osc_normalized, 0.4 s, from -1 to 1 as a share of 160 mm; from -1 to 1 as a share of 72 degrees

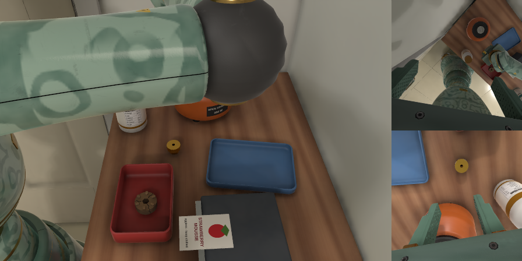R 460 -72 930, 0 -1 -100, -86 51 -1, 50. L 484 134 1420, 7 0 -100, 0 -100 0, 110. Camera 205 -538 1339, 38 61 -69, 84 -54 -1

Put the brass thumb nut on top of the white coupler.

[-0.186, -0.126, -0.356, 0.002, -0.002, 0.283, 0.09, 0.000, 0.000, 0.000, 0.000, 0.000, 0.000, -1.00]
